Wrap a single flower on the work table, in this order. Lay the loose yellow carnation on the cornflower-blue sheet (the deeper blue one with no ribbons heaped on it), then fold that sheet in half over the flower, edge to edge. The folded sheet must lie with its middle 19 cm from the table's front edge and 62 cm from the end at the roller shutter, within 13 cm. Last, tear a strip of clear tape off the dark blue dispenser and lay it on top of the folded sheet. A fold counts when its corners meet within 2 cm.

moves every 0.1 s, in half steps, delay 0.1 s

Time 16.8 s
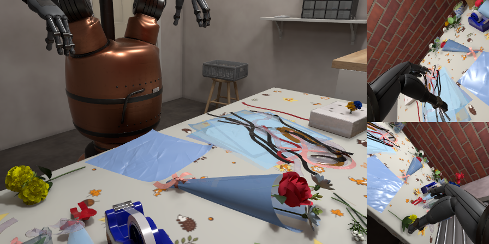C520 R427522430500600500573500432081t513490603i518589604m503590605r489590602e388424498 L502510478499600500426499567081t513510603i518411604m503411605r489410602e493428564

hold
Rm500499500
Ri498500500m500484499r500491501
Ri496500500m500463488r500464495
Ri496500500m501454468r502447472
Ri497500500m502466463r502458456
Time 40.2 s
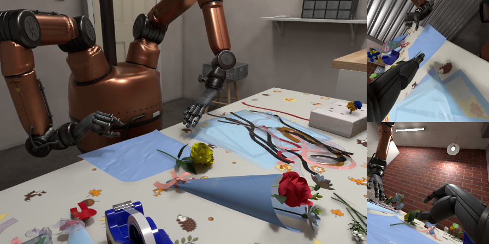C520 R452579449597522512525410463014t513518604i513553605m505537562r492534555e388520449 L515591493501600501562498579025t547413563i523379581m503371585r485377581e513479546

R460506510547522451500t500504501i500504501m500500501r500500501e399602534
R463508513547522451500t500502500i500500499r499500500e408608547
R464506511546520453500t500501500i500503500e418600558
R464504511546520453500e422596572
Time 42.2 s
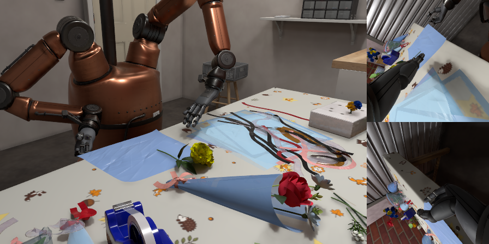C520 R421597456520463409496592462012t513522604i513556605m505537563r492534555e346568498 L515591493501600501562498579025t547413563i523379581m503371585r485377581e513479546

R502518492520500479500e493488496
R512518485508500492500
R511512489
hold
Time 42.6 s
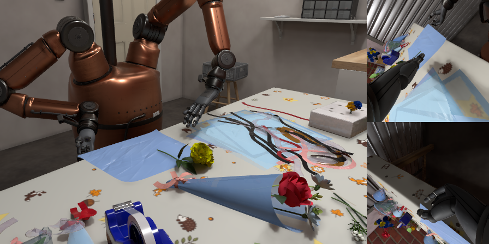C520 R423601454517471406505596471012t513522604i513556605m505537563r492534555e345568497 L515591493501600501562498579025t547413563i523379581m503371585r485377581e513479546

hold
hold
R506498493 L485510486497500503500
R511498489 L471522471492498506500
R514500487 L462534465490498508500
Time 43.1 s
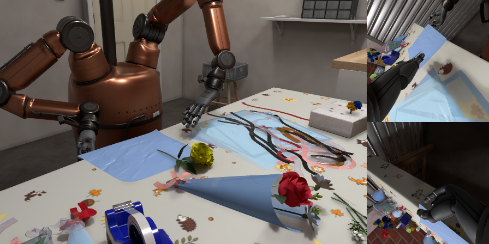C520 R424601453517471406505596471012t513522604i513556605m505537563r492534555e347568496 L513592491499600500561501579025t547413563i523379581m503371585r485377581e515482545

R511500489 L462538465488500507500
R509498490500502500500 L473538476492500506500
R508498492 L489536489
R508500494 L495530496
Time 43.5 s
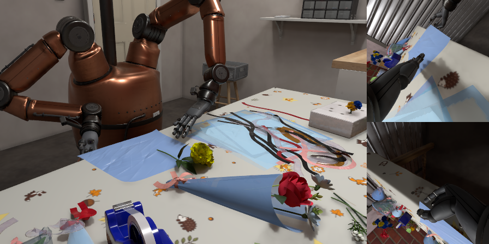C520 R426601451516471406505596471012t513522604i513556605m505537563r492534555e348569495 L506599485495600494561508579025t547413563i523379581m503371585r485377581e518490543

R505500495 L498522499e504520493
R503498497 L500510500e501508496
Lm500500501e501504498
Lm500500501
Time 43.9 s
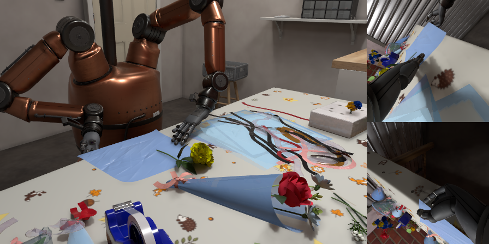C520 R427601449516471406505596471012t513522604i513556605m505537563r492534555e349570494 L505604484494600493561509579025t547413563i523379581m503370584r485377581e520494542

Lm500501502
Lm500503503
Rt500504500i500497500
Lm501502502
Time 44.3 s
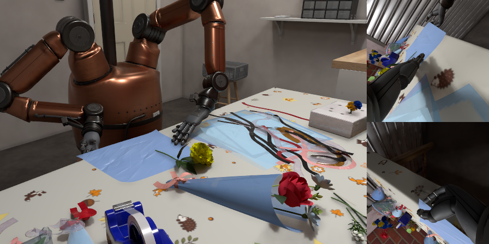C520 R427601449516471406505596471012t513522604i513556605m505537563r492534555e349570494 L505604484494600493561509579026t547413563i523379581m503370584r485377581e520494542

Rt500504500 Lm501503504
Rt500503500i500497500
Rt500503500
R500500500t499503500i500497500 Lm500504504
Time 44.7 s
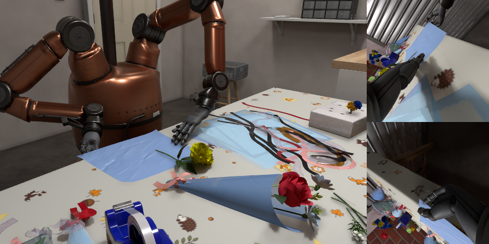C520 R427600449516471406505596471005t513527604i513552605m505537563r492534555e349570494 L506604484494600493560509579026t547413563i523379581m504370584r485377581e520494542

Rt499503500i500497500
Rt499503500i500497500 L499502502501500498500
Rt500504500i500497500
Rt500498500i500497500 Lm501504505
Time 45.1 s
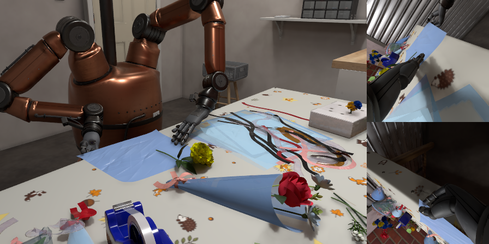C520 R427601449516471406505596471000t512530604i513549605m505537563r492534555e349570494 L505604484494600493561509579025t547413563i523379581m503370584r485377581e520494542

Ri500496500
Ri500496500 Lm501505505
Ri500496500 L500502500
Rt500503500i500499500 Lm501505505
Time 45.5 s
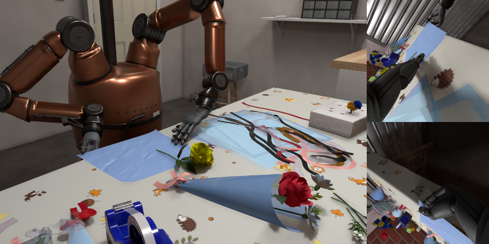C520 R427601449516471406505596471000t512528604i514545605m505537563r492534555e349570494 L505604484495600492561509579025t547413563i523379581m504371585r485377581e520494543

Rt501505499i501497499m500500498r500500498
Rt500504500i501496499m500500499r499500500 Lm501505506
Rt500504500
Rm500500501r500500501
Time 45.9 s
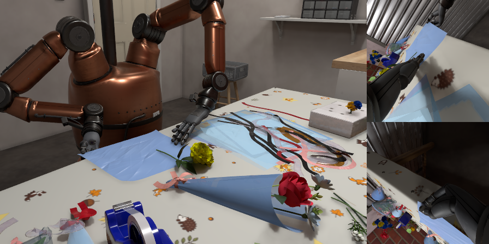C520 R427601449516471406505596471000t513531604i514543605m505537561r491534554e349570494 L505604484495600492561509579025t547413563i523379581m504371585r485377581e520494543

Rt500505500i500496499 Lm500505506
Rt500506500
Rt500507500
Rt501506499i501496499 Lm500504504
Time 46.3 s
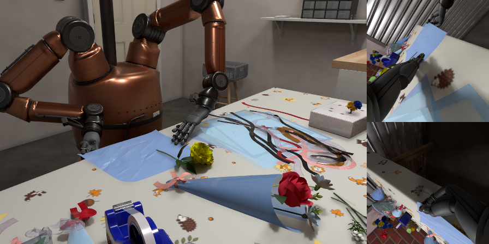C520 R427601449516471406505596471000t512532605i514543606m505537562r492534555e349570494 L506604484494600492560510579025t547413563i523379581m504371585r485377581e520494543

Rt501508497i501493498m500500498r500500499
Rt501510497i502492497m500500497r500500498 L500502500
Ri501492497r500500497 Lm500505505
Rm500500497
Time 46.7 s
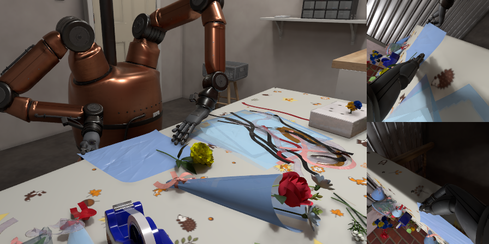C520 R427601449516471406505596471000t512533606i514542605m505537561r492534554e349570494 L505604484494600492561510579025t547413563i523379581m504371585r485377581e520494543

Rr500501498 L500500500
Lm500505505
Lm500505505
hold
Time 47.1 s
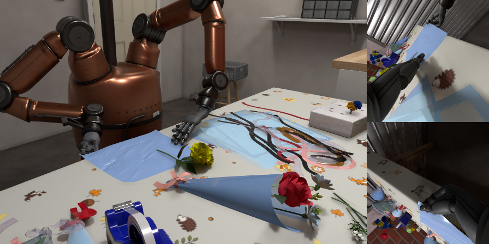C520 R427601449516471406505596471000t512534606i514543605m505537558r492535551e349570494 L505604484494600492561509579025t547413563i523379581m504372586r485377581e520494542

Lm500505505
hold
hold
Lm500505505
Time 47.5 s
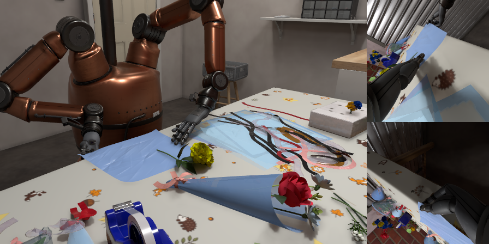C520 R427601449516471406505596471000t512534606i514543605m505537558r492535551e349570494 L505604484495600492561509579024t547413563i523379581m504372586r485377581e520494542

hold
L499500502
hold
hold
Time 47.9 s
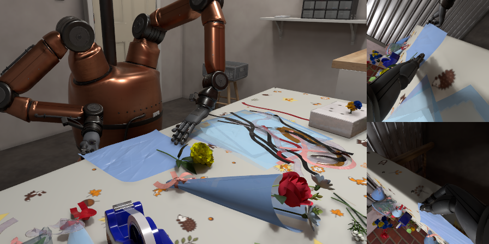C520 R427601449516471406505596471000t512535605i514543605m505537558r492535551e349570494 L505604484495600492561509579024t547413563i523379581m504373587r485377581e520494543

L500502500m500504505
hold
Lm500503504
L500500500
hold
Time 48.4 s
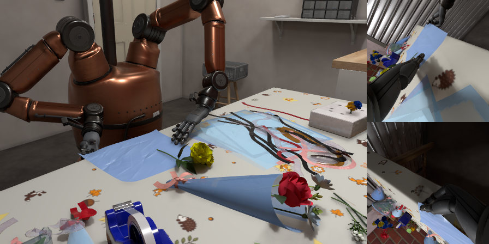C520 R427601449516471406505596471000t511535605i514543605m505537558r492535551e349570494 L505604484495600492561510579024t547413563i523379581m504372587r485377581e520494543

L498502499m499503503
hold
Lm499502502
hold
Lm500502502
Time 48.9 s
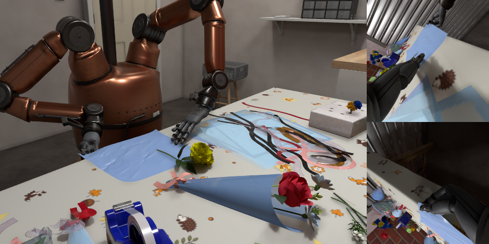C520 R427601449516471406505596471000t511535605i514543605m505537558r492535551e349570494 L505603484495600492561509579024t547413563i523379581m503373588r485377581e520494543

R500492500495500505500 L500500500m500502501
R500482500488500513500 Lm500501501
R501470502482500522500 Lm500501500
R503460503476500527500
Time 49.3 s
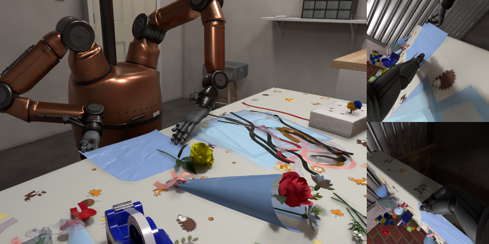C520 R427597450519465408496593463000t511535605i514543605m505537558r492535551e351570492 L505603484495600493561509579024t547413563i523379581m504372587r485377581e520493542

R507452506471500531500 Lm499500500
R509444511465500536500t502507498
R516440517460500541500e522506479 Lm500500501
R521438520457500544500e519516497 L500502500m501500500
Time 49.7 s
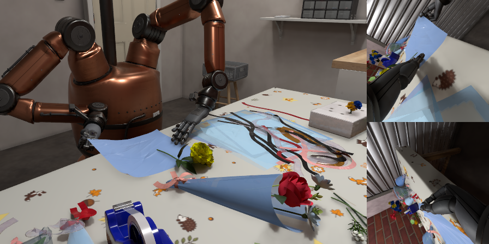C520 R429586452530451418476580444000t511535605i514542605m505537558r492535551e354571488 L505603484495600493561509579025t547413563i523379581m503372586r485377581e520493542

R528442526456500546500e512526516
R533444532454502547500e514522508
R537450537453502549500e518514497 L498498499
R543456541453500549500e514512502 L500500500
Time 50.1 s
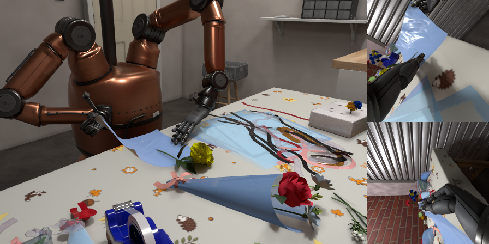C520 R438571460552440439451537421000t510535605i514542605m505537558r492535551e359575489 L505604484495600493560509579025t547413563i523379581m504371585r485377581e520494542

R546464544453500549500e514508495
R547472546453500551500e517502482
R551482547453500549500e520496474
R553492548453500549500e520494474
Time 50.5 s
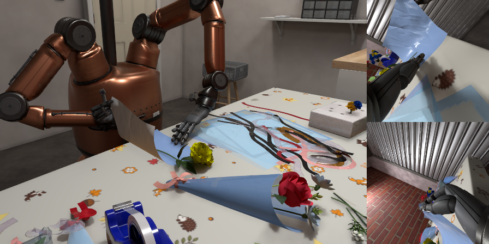C520 R448566469572445457445494416000t510535605i514542605m505537558r492535551e361577487 L505604484495600493561509579025t547413563i523379581m504371585r485377581e520494542

R551502547453500549500
R549510547453500549500e521484462 L499502502
R546516544456500548500e521482462
R545524541456500548500 L500500500
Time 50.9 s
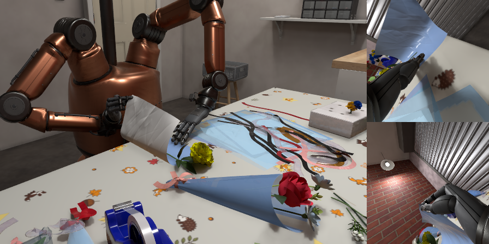C520 R460567480589464473457447427000t510535605i514542605m505537558r492535551e366575481 L505604484495600493560509579025t547413563i523379581m504371585r485377581e520494542

R541530538456500546500 Lm500501502
R537534533459498545500
R529538529462498541500
R523540523465500538500 L500502500
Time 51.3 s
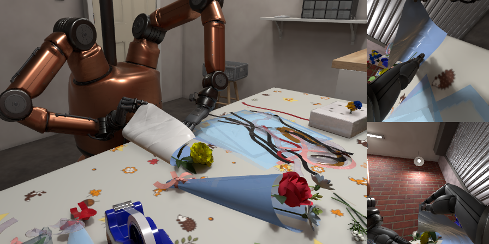C520 R469575488598490481482415450000t510536605i514542605m505537558r492535551e369572475 L505604484495600493560509579025t547413563i523379581m504370585r485377581e520494542

R518538517470500535500
R515536514473500532500 Lm500503503
R511530511476500527500
R509524507482500520500 Lm499502502
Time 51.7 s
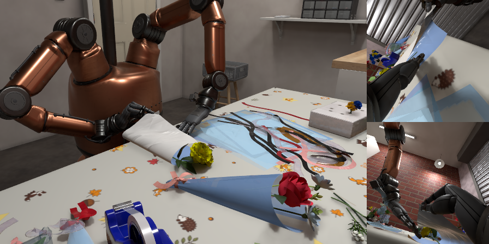C520 R473585492597513481507404473000t510536605i514542605m505537558r492535551e370568472 L505604484495600493561509579025t547413563i523379581m504371585r485377581e520494542

R503514503489500511500 L499500502
hold
R500500500499500502500 L500500500m500502502
hold
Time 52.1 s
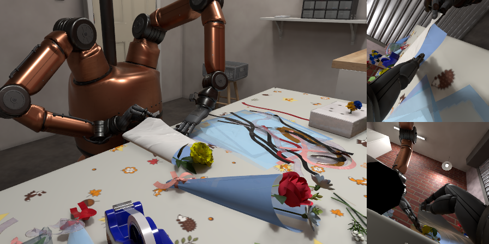C520 R474587493597517480513403478000t510536605i514542605m505537558r492535551e370567471 L505604484495600493561509579025t547413563i523379581m503371585r485377581e520494542

hold
R504504501497500503500
R510508503494500507500 Lm500502503
R511512505491500510500
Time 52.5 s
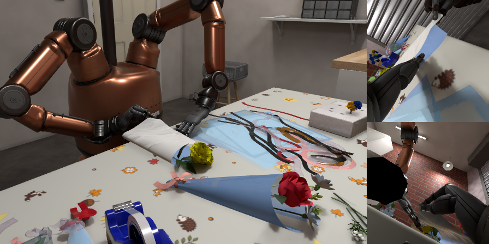C520 R475588493596519480515403481000t510536605i514542605m505537558r492535551e370567471 L505604484495600493561509579025t547413563i523379581m503371585r485377581e520494542

R511516505489500511500 Lm500503503
R512518503488500513500e499502502
R510516503488500513500
R505512504490500512500
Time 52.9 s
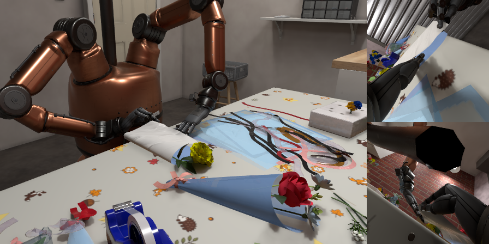C520 R477592494594526478524404489000t510536605i514542605m505537558r492535551e371567471 L505604484495600493561509579025t547413563i523379581m503371585r485377581e520494542

R503510503493500509500
R502506501496500505500
hold
hold
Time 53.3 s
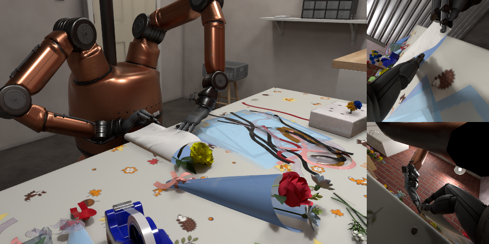C520 R477594494593530477529404492000t510536605i514542605m505537558r492535551e371567470 L505604484495600493561509579025t547413563i523379581m503371585r485377581e520494542

L502496501
L503494503m501502503
L508496508
L515498514
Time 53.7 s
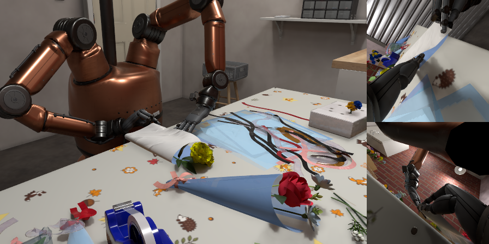C520 R477594494593530477529404492000t510536605i514542605m505537558r492535551e371567470 L506603485495600493561509579024t547413563i523379581m504372587r485377581e520493543

L525496523m500500499
L532494527
L540488530m499499498
L544480527
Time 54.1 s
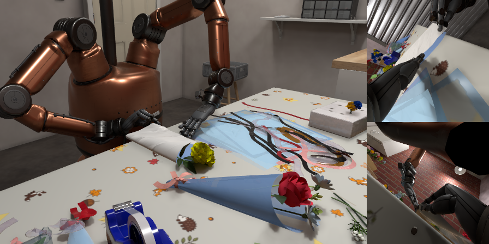C520 R477594494593530477529404492000t510536605i514542605m505537558r492535551e371567470 L513602491495600493561509579024t547413563i523379581m504372586r485377581e522491547

L552468514
L560460500m500499500
L566460479
L566464464e487508478
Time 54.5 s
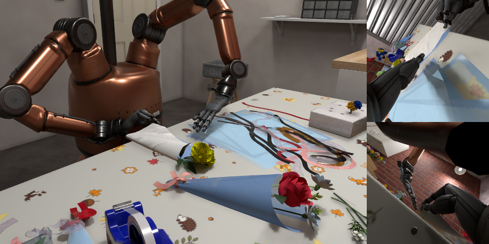C520 R477594494593530477529404492000t510536605i514542605m505537558r492535551e371567470 L526594490495600493561509579025t547413563i523379581m503370585r485377581e522489548

L553476465m500500499
L537484471m500499498
L521492485m500500499
L505498495m500500501
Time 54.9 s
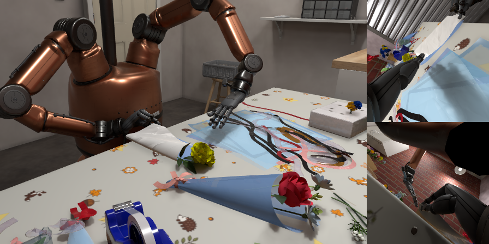C520 R477594494593530477529404492000t510536605i514542605m505537558r492535551e371567470 L535590484495600493561509579025t547413563i523379581m503370585r485377581e521491545

hold
hold
R503498503 Lm500500499
R505498505 Lm500501500
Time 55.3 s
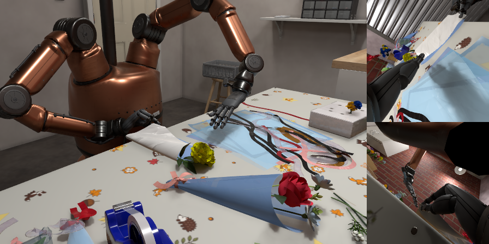C520 R478594494593530477529404492000t510536605i514542605m505537558r492535551e371567470 L535590484495600493561509579025t547413563i523379581m503371586r485377581e521492545

R506500508
R506500508
R506500508
R506498508
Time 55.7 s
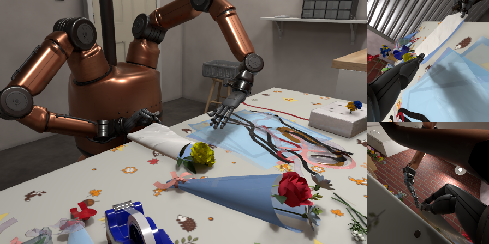C520 R479594496593530477529404492000t510536605i514542605m505537558r492535551e372569471 L535590484495600493561509579025t547413563i523379581m503372586r485377581e521492545

hold
hold
R500500500
hold
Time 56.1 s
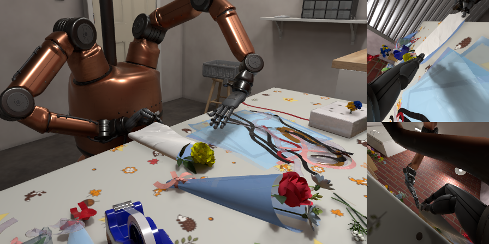C520 R480594496593530477529404492000t510536605i514542605m505537558r492535551e372569471 L535590484495600493561509579025t547413563i523379581m503372586r485377581e521492545

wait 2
R502500501
R506500502
R508500500
R508498500
R508498502
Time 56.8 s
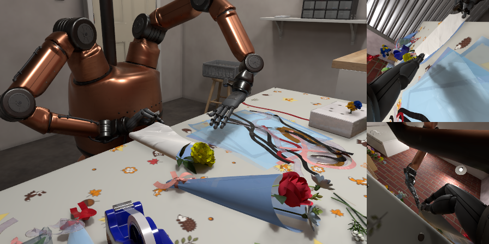C520 R481594496593530477529404492000t510536605i514542605m505537558r492535551e373570471 L535590484495600493561509579025t547413563i523379581m503372586r485377581e521492545

R506498502
hold
R502500501
hold
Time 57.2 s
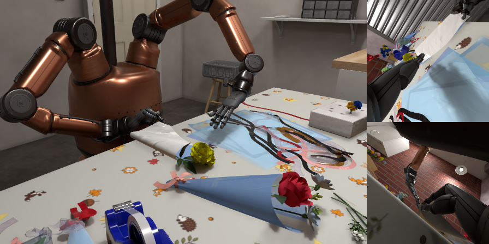C520 R482594497593530477529404492000t510536605i514542605m505537558r492535551e374570471 L535590484495600493561509579025t547413563i523379581m503372586r485377581e521492545

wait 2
Lt500502502i500504504m500506507r500500499
Lt498507508i501509509m500541521r501524517
Lt494513513i502519516m501582505r504569515
Lt487517513i502522516m501583464r506587480
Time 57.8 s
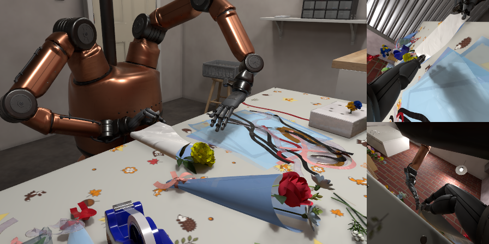C520 R482594497593530477529404492000t510536605i514542605m505537558r492535551e374571471 L535590484495600493561509579012t545417568i523386588m504398604r486393595e521492545

Lt484514509i501517510m500549449r505560449
Lt488507503i500511505
Lt494504501
Lt498503501m500500496
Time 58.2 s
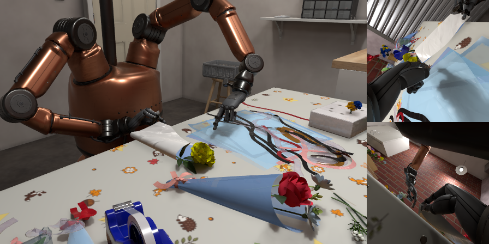C520 R482594497593530477529404492000t510536605i514542605m505537558r492535551e374571471 L535590484495600493561509579000t528432579i524407601m504466557r491468552e521492545

L499500496t500503502r500500498
L493500479t500502501
L486502459500502500500t500501500
L478504438500504500500
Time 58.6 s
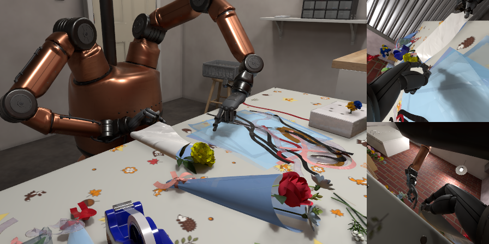C520 R482594497593530477529404492000t510536605i514542605m505537558r492535551e374571471 L534591479495600493561509579000t527435580i524408602m504466554r491468549e519494542

L473504424500504500500
L472504422500504500500
L475504427500504500500
L479506440500504500500
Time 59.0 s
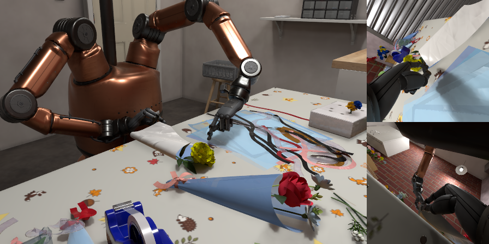C520 R482594497593530477529404492000t510536605i514542605m505537558r492535551e374571471 L528592463494600493564509577000t527435580i524408602m504466554r491468549e514503533

L485508456
L492512477
L498518491
L501512498
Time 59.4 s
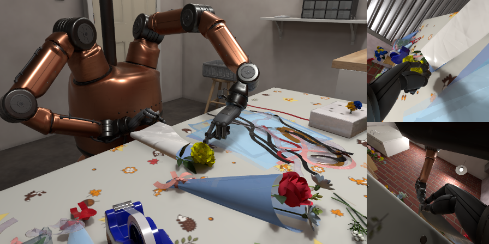C520 R482594497593530477529404492000t510536605i514542605m505537558r492535551e374571471 L526595456494600494564509576000t527435580i524408602m504466554r491468549e512510529

hold
hold
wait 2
L499502502
L499510502
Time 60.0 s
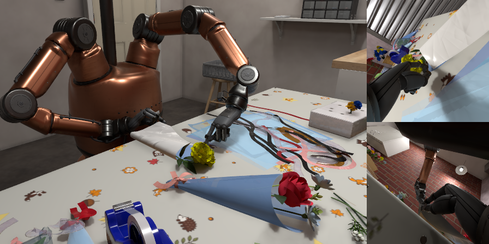C520 R482594496593530477529404492000t510536605i514542605m505537558r492535551e374570471 L526595456494600493564509576000t527435580i524408602m504466554r491468549e512510529

L502514501
L502512501
L499508502
L500506500
